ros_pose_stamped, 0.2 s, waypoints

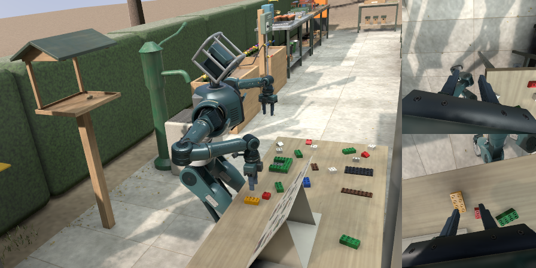R 267 -361 77, 1 2 -100, 11 99 2, 45. L 232 426 133, -1 0 -100, 91 -42 -1, 45. Base. Camera 538 -1749 917, -31 87 -38, 95 29 -10
right_pose: {position: {x: 0.2668, y: -0.3609, z: 0.0772}, orientation: {x: 0.057, y: 0.998, z: 0.008, w: 0.006}}
right_gripper: {position: 0.0445}
left_pose: {position: {x: 0.2323, y: 0.4258, z: 0.1334}, orientation: {x: -0.841, y: -0.540, z: 0.006, w: 0.001}}
left_gripper: {position: 0.0448}
base: {forward: 0.0000, left: 0.0000, turn_left: 0.000}

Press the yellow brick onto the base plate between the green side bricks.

right_pose: {position: {x: 0.2613, y: -0.3905, z: 0.0672}, orientation: {x: 0.057, y: 0.998, z: 0.002, w: 0.004}}
left_pose: {position: {x: 0.2323, y: 0.4258, z: 0.1327}, orientation: {x: -0.841, y: -0.540, z: 0.006, w: 0.002}}
base: {forward: 0.0000, left: 0.0001, turn_left: 0.000}
